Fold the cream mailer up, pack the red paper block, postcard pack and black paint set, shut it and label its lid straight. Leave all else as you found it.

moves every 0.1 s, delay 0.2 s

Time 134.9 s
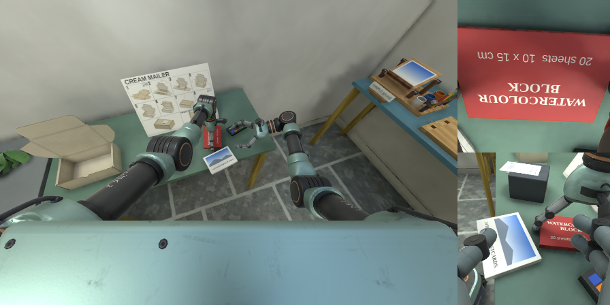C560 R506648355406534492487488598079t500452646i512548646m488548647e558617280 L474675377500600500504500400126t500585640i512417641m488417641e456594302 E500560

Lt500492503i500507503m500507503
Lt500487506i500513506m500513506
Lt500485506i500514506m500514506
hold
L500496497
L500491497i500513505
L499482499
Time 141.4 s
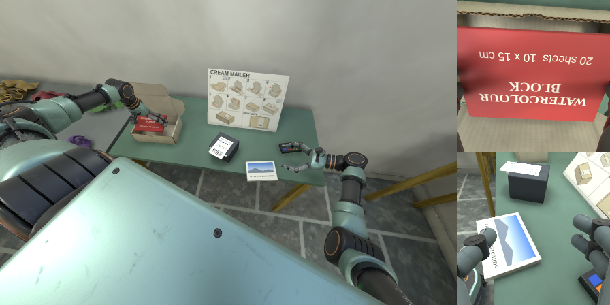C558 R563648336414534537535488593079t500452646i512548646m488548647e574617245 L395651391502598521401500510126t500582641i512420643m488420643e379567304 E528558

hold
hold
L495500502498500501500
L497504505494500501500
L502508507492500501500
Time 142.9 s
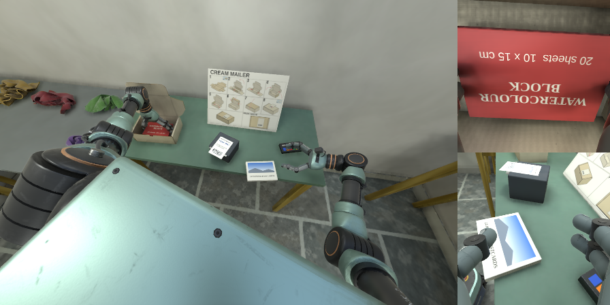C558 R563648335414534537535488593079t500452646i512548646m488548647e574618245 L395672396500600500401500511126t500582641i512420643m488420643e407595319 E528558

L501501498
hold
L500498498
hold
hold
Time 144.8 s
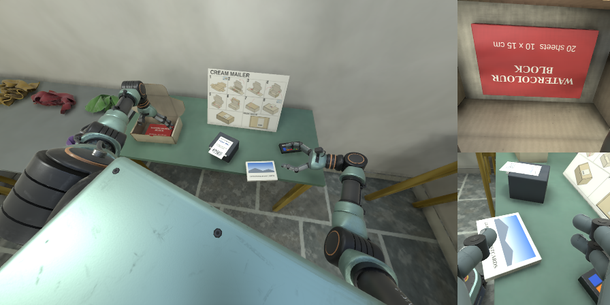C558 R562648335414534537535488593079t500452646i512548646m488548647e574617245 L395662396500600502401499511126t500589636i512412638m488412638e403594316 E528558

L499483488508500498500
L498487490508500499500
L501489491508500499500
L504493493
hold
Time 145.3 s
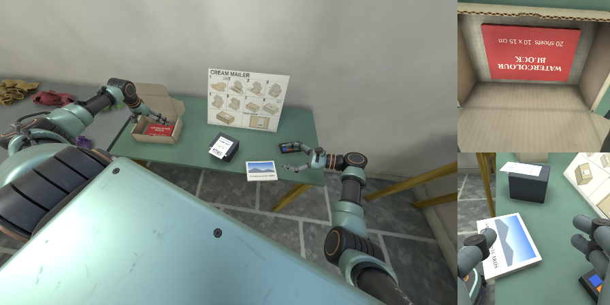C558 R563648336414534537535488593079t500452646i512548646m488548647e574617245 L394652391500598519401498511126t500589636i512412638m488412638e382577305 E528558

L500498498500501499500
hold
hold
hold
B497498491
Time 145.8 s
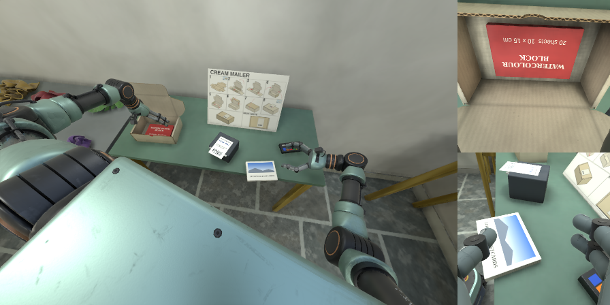C558 R563648336414534537535488593079t500452646i512548646m488548647e574617245 L395651390502598521401500511126t500589636i512412638m488412638e378567304 E528558

B491492475
B484486457
B480483447
B478482442
B479483444
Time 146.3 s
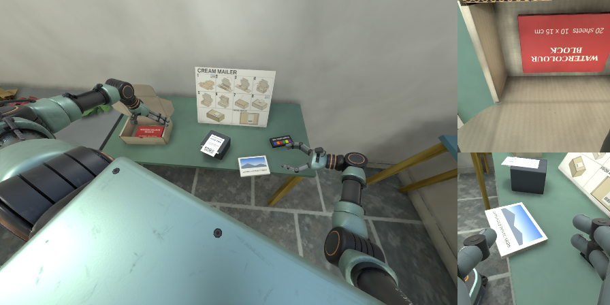C559 R563648335414535537535488593079t500452646i512548646m488548647e574617247 L396651390502598520401500511126t500589636i512412638m488412638e377566302 E528558

B482485452
B488490468
B495496486
hold
hold
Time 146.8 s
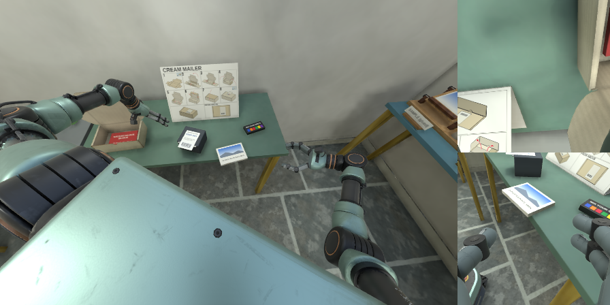C558 R562648336414534537535488593079t500452646i512548646m488548647e574618247 L395650391502598521401499511126t500589636i512412638m488412638e377567305 E528558

hold
hold
hold
hold
hold
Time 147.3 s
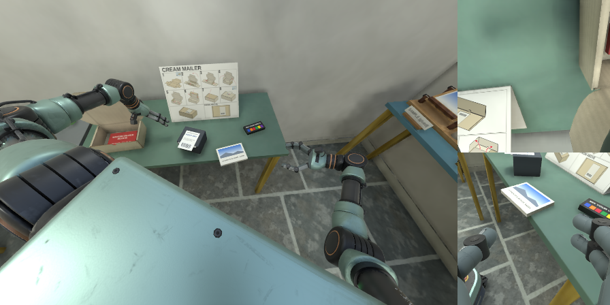C558 R563648335414534537535488593079t500452646i512548646m488548647e574617245 L395651390502598521401500511126t500589636i512412638m488412638e378567304 E528558

hold
hold
L513497493498499499500t500504497i500495497m500496497
L528496488496499499500t500507494i500492495m500492495
L539496484494498499500
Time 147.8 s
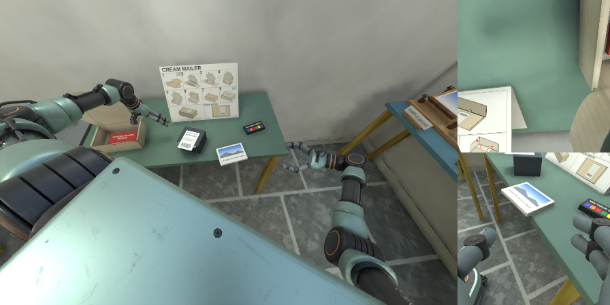C558 R563648336414534537535488593079t500452646i512548646m488548647e574617245 L396651390502598520401500511126t500590636i512412638m488412637e379567304 E528558

L546496482493497498500
L550493481493497498500
L549489482494497498500
L547484484495496499500
L548480486496496500500t500501500
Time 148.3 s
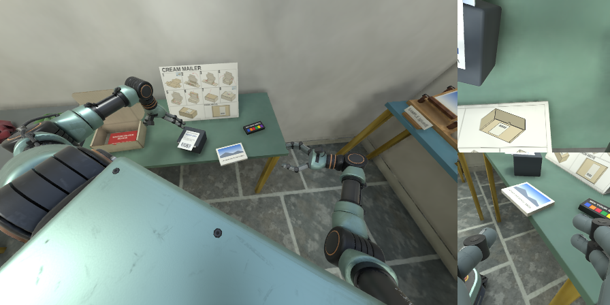C558 R563648336414534537535488593079t500452646i512548646m488548647e574617245 L419648381504600509400504506126t500596630i512404633m488404633e382579304 E528558

L547478487497495501500
L546480488498495501500
L548491489499494501500
L549504490500493501500
L546517491500492500500
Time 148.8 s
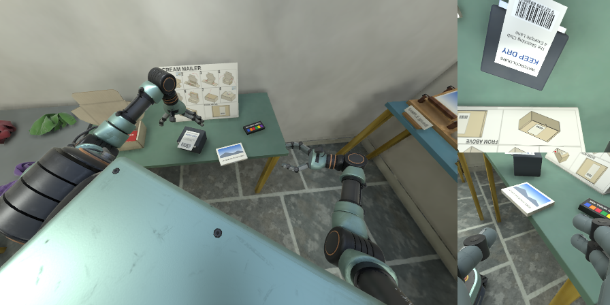C558 R563648336414534537535488593079t500452646i512548646m488548647e574617245 L445639375503600504400503497126t500597630i512404633m488404633e397597308 E528558

L544526491500493500500
L544529489499493500500
L543526487499494500500
L544522484500494500500
L545518483500495501500
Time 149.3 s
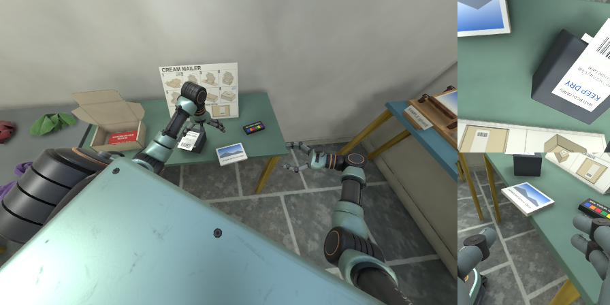C558 R562648336414534537535488593079t500452646i512548646m488548647e574618245 L470651369502600503402503483126t500597630i512404633m488404633e427618304 E528558

L546515481499495501500
L546513480498496501500
L538511482499497501500
L529509485499497501500
L515504491
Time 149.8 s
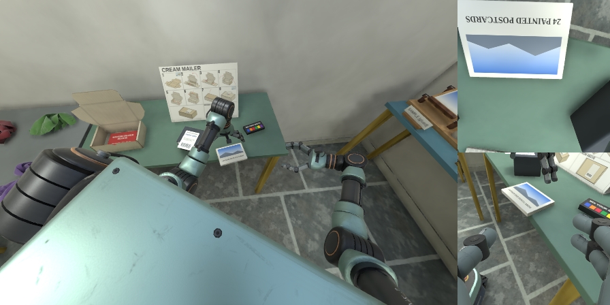C558 R562648336414534537535488593079t500452646i512548646m488548647e574618245 L494660360500600500403500474126t500597630i512404633m488404633e455625293 E528558

L504501497
hold
L499499500
L499500500
L500510500
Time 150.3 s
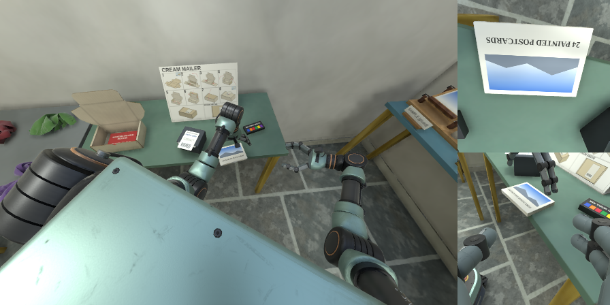C558 R562648336414534537535488593079t500452646i512548646m488548647e574618245 L500662357500600500404500472126t500597630i512404633m488404633e464625289 E528558

L500520500
L499522500501500499500
L499519500
L499518499
L500515499
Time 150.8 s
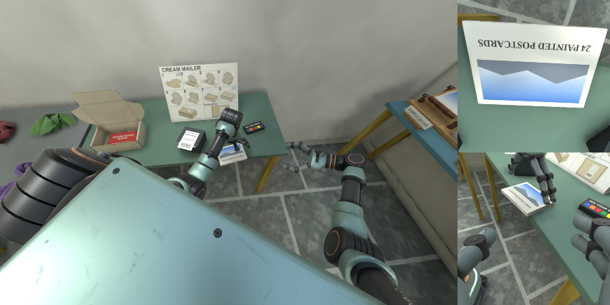C558 R562648336414534537535488593079t500452646i512548646m488548647e574617245 L500670357500600500404500472126t500597630i512404633m488404633e462625288 E528558

L500508499
hold
hold
hold
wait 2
L500500500
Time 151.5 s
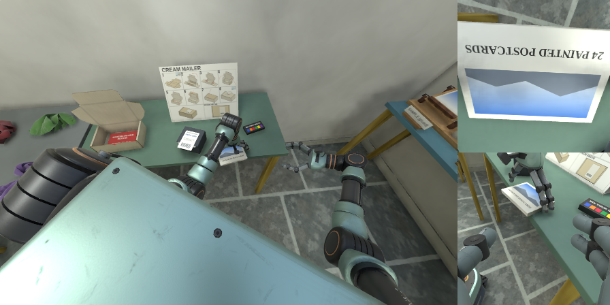C558 R562648336414534537535488593079t500452646i512548646m488548647e574618245 L500676357500600501404501472126t500597630i512404633m488404633e462626287 E528558

L500500501
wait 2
L499499499
Lt500494505i500504502m500504502
Lt500493505m500505502
Lt500493505i500504502m500504502
Lt500494505i500504503m500505503
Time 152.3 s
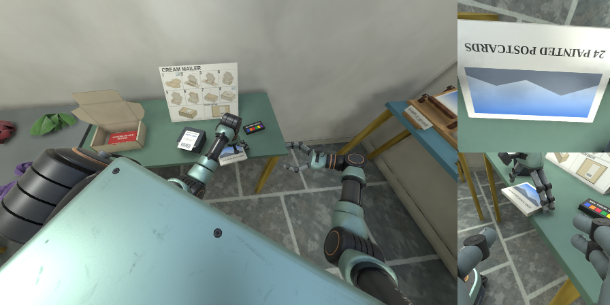C558 R562648336414534537535488593079t500452646i512548646m488548647e574618245 L500676358500600501404501472126t500596631i512405633m488405633e461626288 E528558

Li500504503m500505503
Lt500495503i500506504m500504503
Lt500492505i500506504m500503503
Li500506504m500503503
Li500505503m500504503
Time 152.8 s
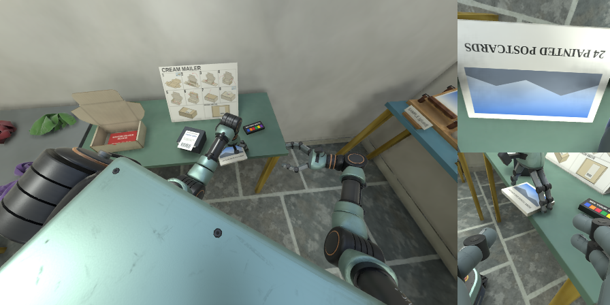C558 R562648336414534537535488593079t500452646i512548646m488548647e574618245 L500676358500600501404501472126t500587638i512411637m488412637e461626288 E528558

Lt500501499i500505503m500506504
Li500501501m500506504
Li500499500m500505504
Li500501500m500501500
Lt500494503i500505502m500505502
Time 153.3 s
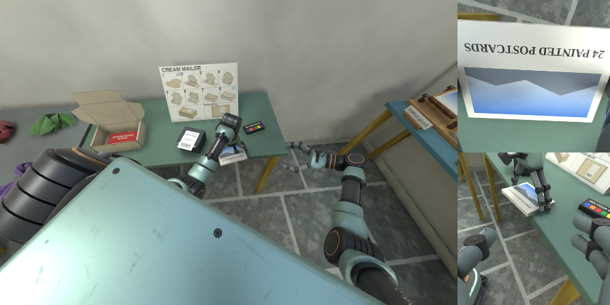C558 R562648336414534537535488593079t500452646i512548646m488548647e574617245 L500676358501600501404501472126t500583641i512417641m488417642e461626288 E528558

Lt500488506i500510504m500510503
Lt500484507i500511505m500512505
Lm500512504
L500496499i500510505m500512505
L500491499t500486505i500510504m500513505
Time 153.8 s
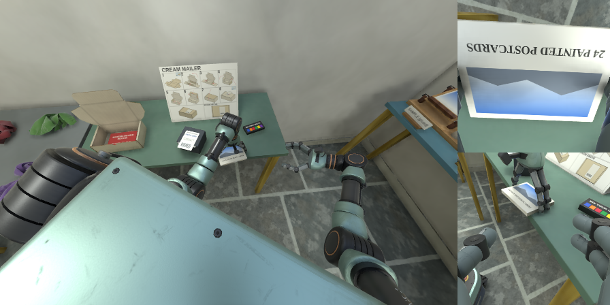C558 R562648336414534537535488593079t500452646i512548646m488548647e574618245 L500676358500600501404500472126t500581642i512421643m488421643e462626288 E528558

L500483500
L499478500
L499484499
hold
L500498499
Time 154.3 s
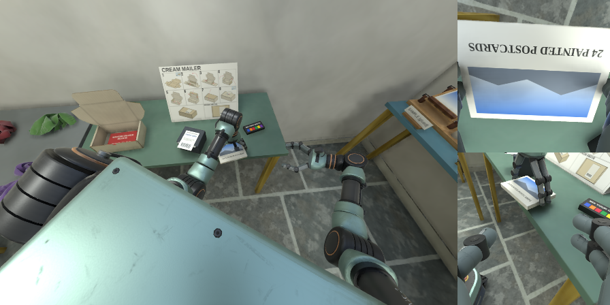C558 R562648336414534537535488593079t500452646i512548646m488548647e574617245 L500669358501600501404501472126t500580642i512421644m488422644e462625288 E528558

hold
L500497499
L499487500
L496475501501499500500
L484470506505497498500
L471471510508496496500
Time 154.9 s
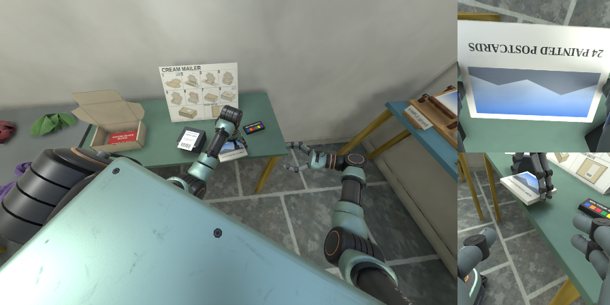C558 R562648336414534537535488593079t500452646i512548646m488548647e574617245 L500665358501600501404501472126t500580642i512421644m488422644e462625289 E528558

L462474510509496496500
L458477506509497497500
L456480499510498496500
L458483493510501496500t500487505m500514505
L466491486508504496500
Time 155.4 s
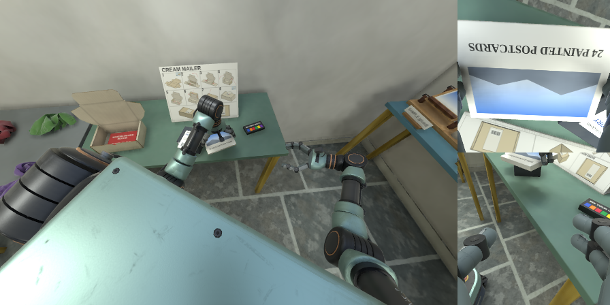C558 R562648335414534537535488593079t500452646i512548646m488548647e574618245 L482651363506598517406512467126t500580642i512421644m488422644e444626291 E528558

L478500482506506495500
L490502486
L498500494501502499500
hold
hold
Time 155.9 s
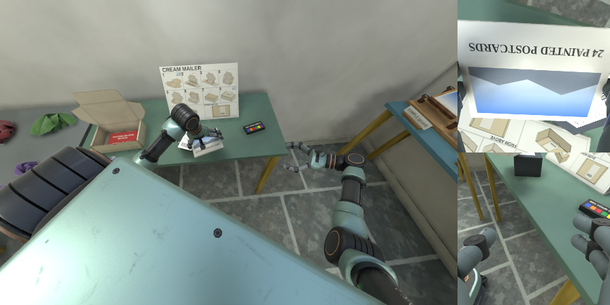C558 R563648336414534537535488593079t500452646i512548646m488548647e575617246 L470648357515595527406522474126t500580642i512422644m488422644e409618287 E528558

hold
B500507505
B499520514
L497500500 B497535524
B496546531
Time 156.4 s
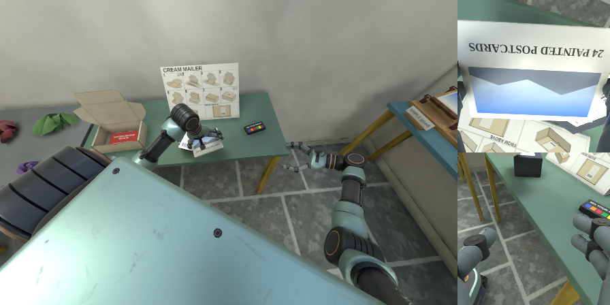C558 R562648336413534537535488593079t500452646i512548646m488548647e573617245 L469648357515595527406522475126t500580642i512422644m488422644e408618288 E528558

B496554537
B495560541
B495559541
B495556539
B496551536
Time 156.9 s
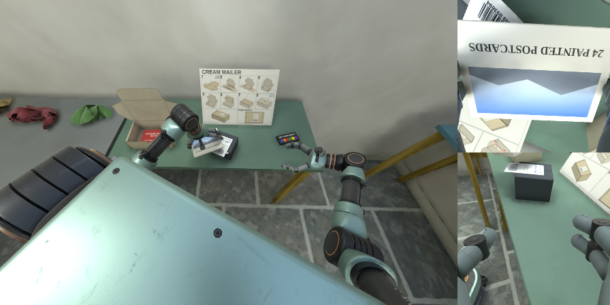C559 R563648335414534537535488593079t500452646i512548646m488548647e578617242 L470649356515595527406522475126t500580642i512422644m488422644e413618286 E528558

B497541529
B498530521
Lt500487505i500508503m500515505 B499516512
hold
hold
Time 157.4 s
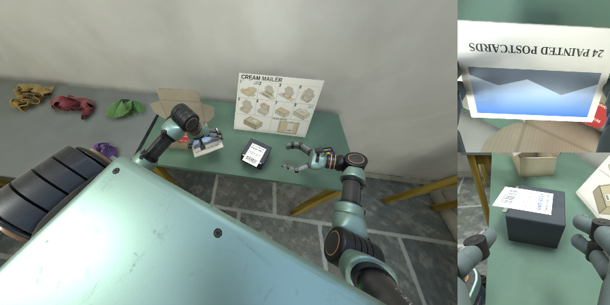C559 R563648335414535537535488593079t500452646i512548646m488548647e577617243 L471649356516595527406522475126t500580642i512422644m488422644e412618286 E528558

hold
hold
hold
hold
hold
